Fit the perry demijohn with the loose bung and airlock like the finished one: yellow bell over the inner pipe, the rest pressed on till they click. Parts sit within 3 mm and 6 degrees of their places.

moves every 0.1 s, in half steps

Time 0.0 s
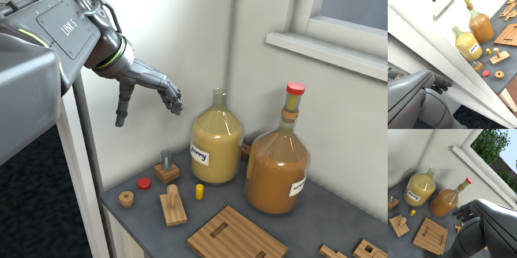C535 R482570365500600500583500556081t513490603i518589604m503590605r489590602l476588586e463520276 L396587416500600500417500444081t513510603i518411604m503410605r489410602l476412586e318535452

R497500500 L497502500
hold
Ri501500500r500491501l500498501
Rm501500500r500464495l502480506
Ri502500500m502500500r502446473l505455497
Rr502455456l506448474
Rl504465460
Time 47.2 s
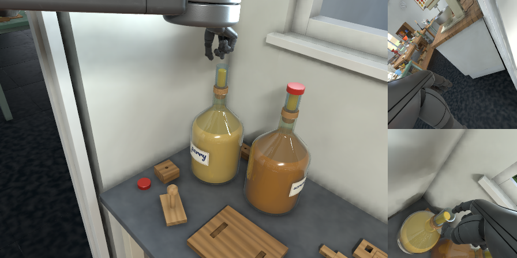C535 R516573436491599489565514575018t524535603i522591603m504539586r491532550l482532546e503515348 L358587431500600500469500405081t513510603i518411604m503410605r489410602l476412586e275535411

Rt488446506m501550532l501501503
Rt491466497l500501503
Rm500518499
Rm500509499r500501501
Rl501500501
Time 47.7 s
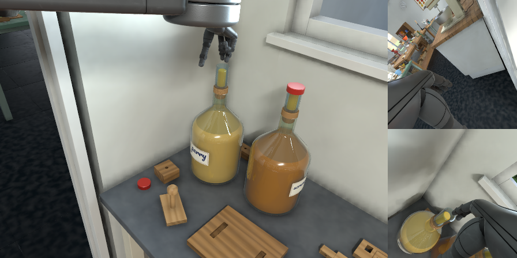C535 R516573436491599489565514575081t513490603i520589604m505588605r491533554l482533549e503515348 L358587431500600500469500405081t513510603i518411604m503410605r489410602l476412586e275535411

R499498499500498500500t500503501i500494501m500496500r500501502
R494480497501492499500t500509501i500488501m500489500
R484464497503486494500t500511501i500485501m500488500
R459480492502476491500t500512500i500489500m500488500
R436516488502468489500t500509500i500495500m500495500
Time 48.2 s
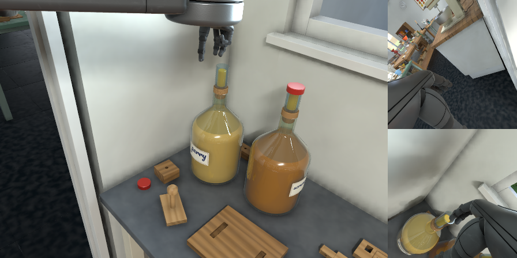C535 R512570435495599490558511581060t513502605i520574605m505575605r491533556l482533550e504514346 L358587431500600500469500405081t513510603i518411604m503410605r489410602l476412586e275535411

R420562484502464489500t500505500i500498500m500496500
R417592484502468489500t500503500i500498500e499522499
R417610484502472491500t500507500i500495500m500496500r500500499l500500499
R420614487502474491500t500502500i500499500m500499500r500501500l500501500
R421618485501476493500t500499500l500500501
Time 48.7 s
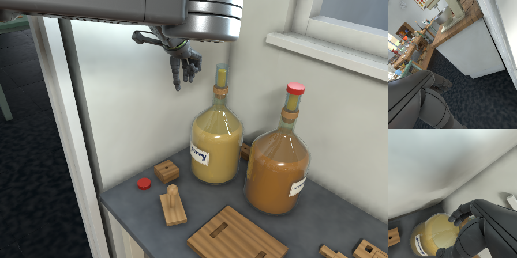C535 R495590432506599491538506592049t513509605i520570605m505571605r492534555l482533550e503519345 L358587431500600500469500405081t513510603i518411604m503410605r489410602l476412586e275535411

R423618484501476493500t500497500r500500501l500500501
R423618484502476491500
R423618484502476491500i500501500e479556529
R426620487502476491500e473560532
R429622486502476491500e468566533
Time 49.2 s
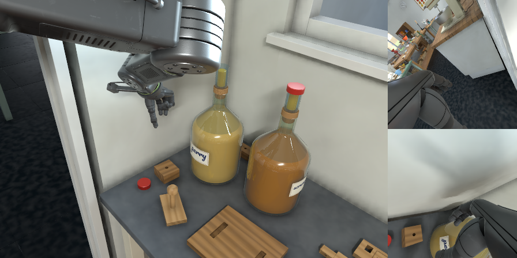C535 R479616429514599494521503598053t513506605i520572605m505572605r492534556l482533551e499531352 L358587431500600500469500405081t513510603i518411604m503410605r489410602l476412586e275535411

R436624488502476491500e462572527
R441626487504476493500e456576525
R451630488504476493500e449578524
R458632489502476491500
R469632493502476491500
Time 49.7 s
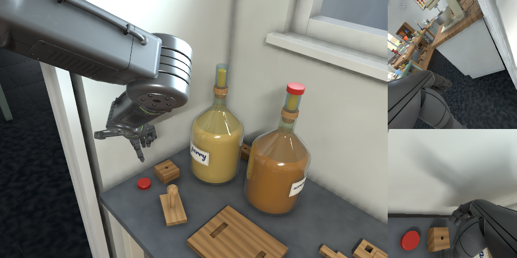C535 R468645427520598499503501600053t513506605i520572605m505572605r492534556l482533551e489548358 L358587431500600500469500405081t513510603i518411604m503410605r489410602l476412586e275535411

R480628495502478491500
R490608496503484494500
R497580497501490496500
R501546499
hold
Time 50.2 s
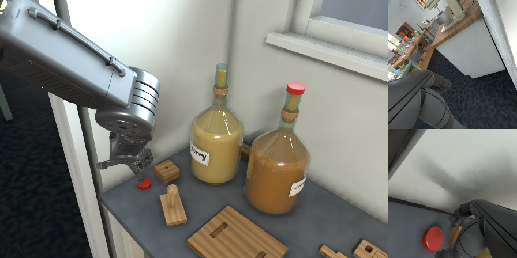C535 R466663427524597501493500600053t513506605i520572605m505572605r492534556l482533551e476562360 L358587431500600500469500405081t513510603i518411604m503410605r489410602l476412586e275535411

R501506499
hold
hold
R503520500
R504538501
R503550500
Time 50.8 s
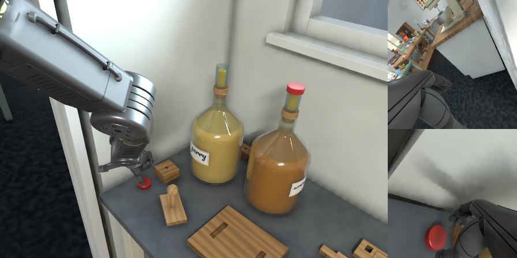C535 R466667427524597502493500600053t513506605i520572605m505572605r492534556l482533551e472565360 L358587431500600500469500405081t513510603i518411604m503410605r489410602l476412586e275535411

R501548499
R499534499
hold
hold
hold
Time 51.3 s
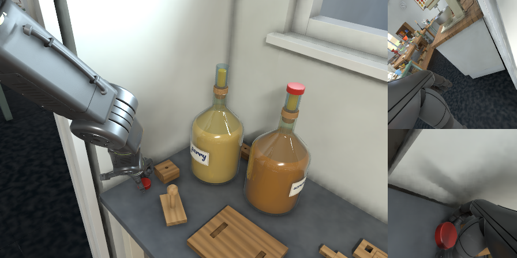C535 R466673427524597502493500600053t513506605i520572605m505572605r492534556l482533551e465570361 L358587431500600500469500405081t513510603i518411604m503410605r489410602l476412586e275535411

hold
hold
R501502499
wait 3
Rt500505500i500495500m500495500
hold
Ri500495500m500495500
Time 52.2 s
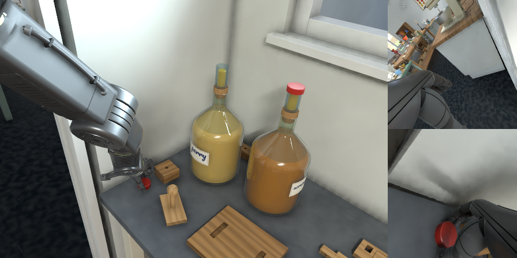C535 R466673427524597502493500600046t513510605i520568605m505568605r492534556l482533551e465570361 L358587431500600500469500405081t513510603i518411604m503410605r489410602l476412586e275535411

Rt500504500i500495500m500495500
Rt500504500i500495500m500495500
Rt500504500i500495500m500495500
Rt500499500i500499500m500495500
Rt500504500i500499500m500499500r500500499l500500499
Rt501511499i500496500m500497499r500500498l500500498
Rt501516497i500494499m500496498r500500497l501500498
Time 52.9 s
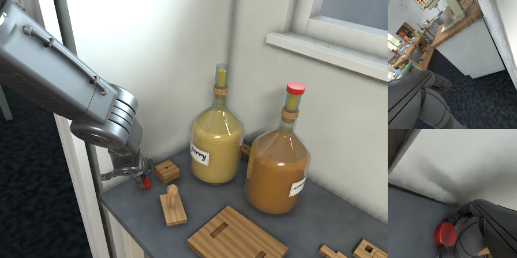C535 R466673427524597502493500600039t513512605i520564606m505563606r492534555l482533550e465570361 L358587431500600500469500405081t513510603i518411604m503410605r489410602l476412586e275535411

R500488500t501511498i500495499m500496498l501500498e520486505
R499466501t500511498i499493498m500494498r500500498l501501498e547470502
R501434501i499492499m500493499r500500498e575448498
R501406499t501513498i499492499r500500498l500500498e592430491
R500384497t501515498i499492499m500493499r500500498l500500498e594416488
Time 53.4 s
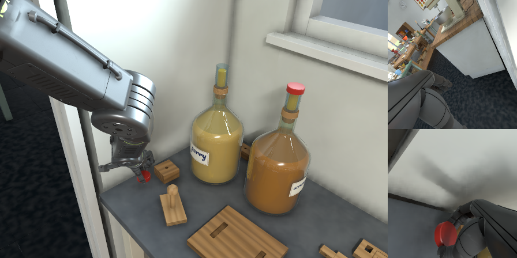C535 R467663427524597502493500600037t513513604i520563605m505563605r492534552l482534547e476562360 L358587431500600500469500405081t513510603i518411604m503410605r489410602l476412586e275535411

R498372496t501516497i499491498m500492498r500500498e587412487
R498368496r500500498l500500498e576412485
R498366496r500500498e567412483
R499366499e557416482
R499366499m500493498r500501498l500501499e549420479
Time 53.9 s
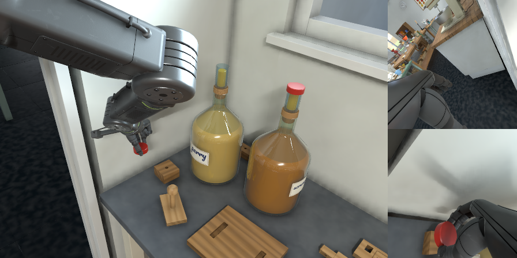C535 R466634427524597502493500600037t513514604i520563605m505562605r492533549l482533544e492543356 L358587431500600500469500405081t513510603i518411604m503410605r489410602l476412586e275535411

R501366501e543422477
R509366502e537426474
R519370506e534422474
R533372511500500500500
R549378517
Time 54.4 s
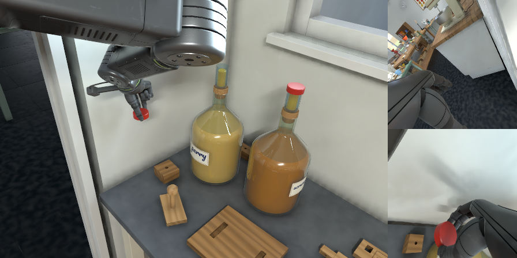C535 R469605428524597502493500600037t513514604i520563605m505562605r492534548l482534544e501527351 L358587431500600500469500405081t513510603i518411604m503410605r489410602l476412586e275535411

R565386524t502516497r500501499l500501499
R581398530
R594412534t502514498i499493499m500494498
R604426537t501516497i499492499r499501500
R611438539
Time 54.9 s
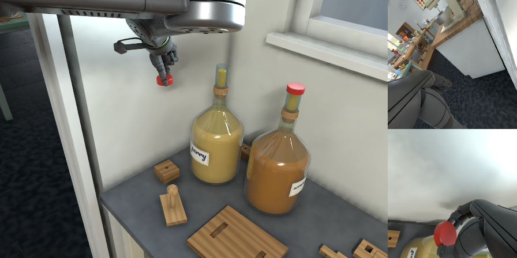C535 R487583434524597502493500600037t513513604i520563605m505562605r492535547l481535543e504515344 L358587431500600500469500405081t513510603i518411604m503410605r489410602l476412586e275535411

R615446540
R618452540
R617454541e496480526
R612456540e493484534
R596470534e492490536
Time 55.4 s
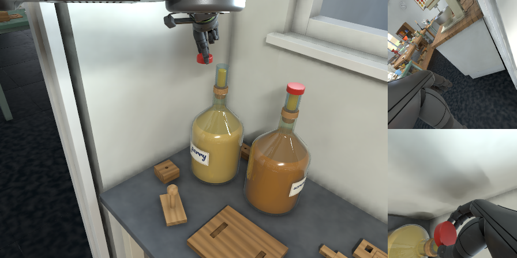C535 R513572443523597502493500600037t513514604i520563605m505562605r491536547l481535543e504511348 L358587431500600500469500405081t513510603i518411604m503410605r489410602l476412586e275535411

R571496524
R542514514i498490498m500493498
R520518505
R504512501
Rt501511499i499493499m501495499
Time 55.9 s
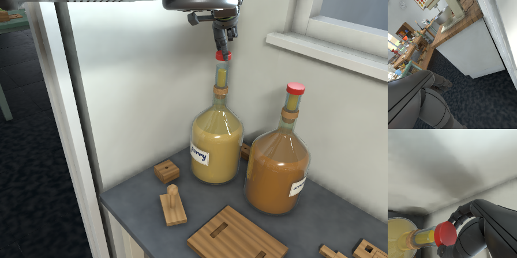C535 R523573447524597502493500600037t513514604i520563605m505562605r491536547l481535543e502512352 L358587431500600500469500405081t513510603i518411604m503410605r489410602l476412586e275535411

hold
hold
Rm500495499
hold
R497500497
hold
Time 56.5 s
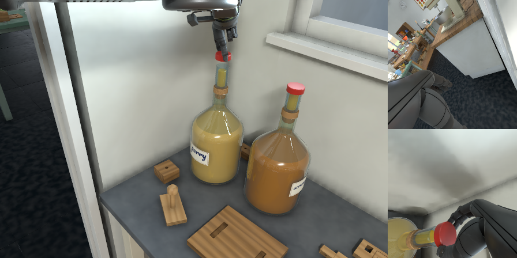C535 R523573447524597502493500600037t513513605i520563605m505562605r491536547l481535543e502512352 L358587431500600500469500405081t513510603i518411604m503410605r489410602l476412586e275535411

hold
hold
R497506500507500493500
R496512499513500485500
R494520497518500484500
R493526496515500487500
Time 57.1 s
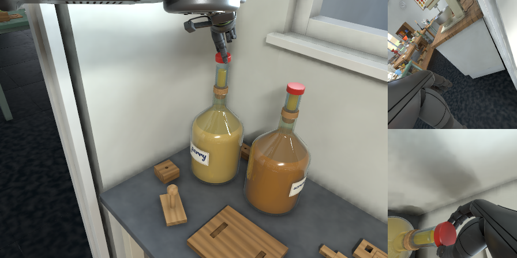C535 R523574447530595508493494600037t513513605i520563605m505562605r491536547l481535543e503513350 L358587431500600500469500405081t513510603i518411604m503410605r489410602l476412586e275535411

R496526496510500492500
R497522497
R501514501
R503508506
R502506504
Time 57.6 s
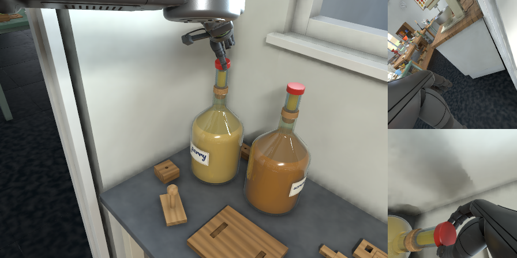C535 R523579447533594512493490599037t513513605i520563605m505562605r491536547l481535543e503514350 L358587431500600500469500405081t513510603i518411604m503410605r489410602l476412586e275535411

R501510501499500501500t500512498i500494499
R501510501489500509500
R503510503480500519500
R500504503481500518500
R499502501
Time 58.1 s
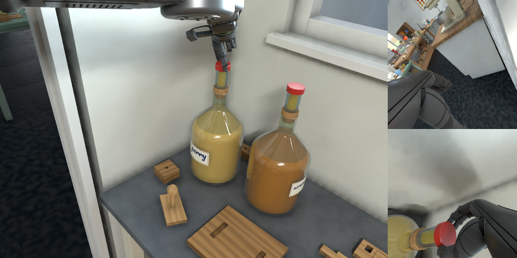C535 R524580447525597503493499600037t513513605i520563605m505562605r491536547l481535543e501515354 L358587431500600500469500405081t513510603i518411604m503410605r489410602l476412586e275535411

hold
hold
hold
R497506500t501515498i499493499m500494498
R497510500t502522495i498489498m500491497
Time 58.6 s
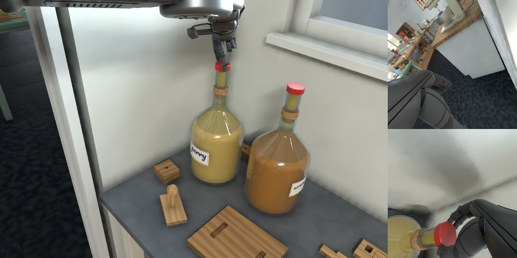C535 R524581447524597502493500600037t513513605i520563605m505562605r491536547l481535543e501515355 L358587431500600500469500405081t513510603i518411604m503410605r489410602l476412586e275535411

R499514499t502523495m499490497
R499516499t502525494i498488498m499489497
R499520499t503528493i499486497m500488496
R499524499t504530491i499485496m500487495
Rt505531490i498484496m500486495
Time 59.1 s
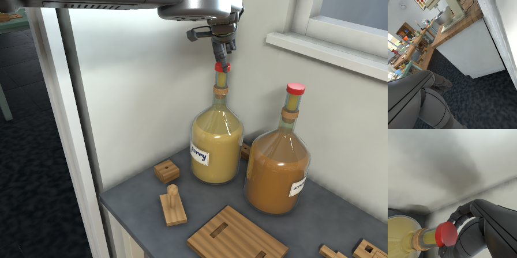C535 R523582447524597503493499600035t511514604i520562605m505561604r491536547l481535543e501516355 L358587430500600500469500405081t513510603i518411604m503410605r489410602l476412586e275535411

Rt505532490m500487496
Ri498485497
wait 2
R500512500t507530492i499486497m501488497e499496504
R500504500t506527493i499487497m501489497
R500498500t506525494i499488498m500490498
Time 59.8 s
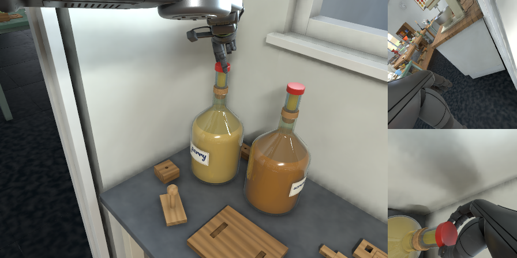C535 R524582447524597503493499600035t512514604i520562605m505561605r491536547l481535543e501515355 L358587430500600500469500405081t513510603i518411604m503410605r489410602l476412586e275535411

R499492499t505524495m500491498
Rt504523495i498489498
Rt504522495m500492497
hold
Rt503521495
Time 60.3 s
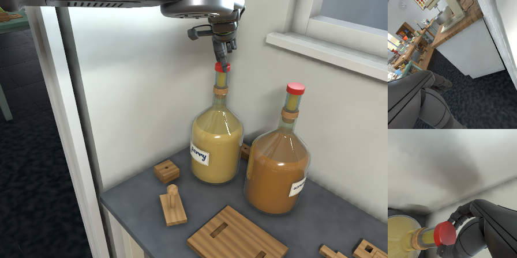C535 R524581447524597502493500600036t514514605i520563605m505561605r491536547l481535543e501514355 L359587431500600500469500405081t513510603i518411604m503410605r489410602l476412586e275535411

Ri498489498
Rt501516497i499492498m500494498
R496500499t500505500i500497500m500498500
Rt500499500i500501500m500501500
R496482499t500499500i500502500m500501500
R496462496i500501500
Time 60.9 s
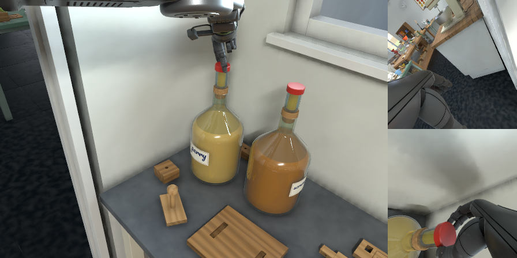C535 R523581448524597502493500600040t514511605i520564606m505563605r491536547l481535543e501514355 L358587431500600500469500405081t513510603i518411604m503410605r489410602l476412586e275535411

R487444485i500501500m500501500
R474438469t500497500i500504500m500505500r500499501l500500501
R455440446t500493500i500509500m500510500r501498503l500500502
R443442426t499488500i500514500m500515500r500499505l500499503
R435448417t499485500i500517500m500517500l501498505
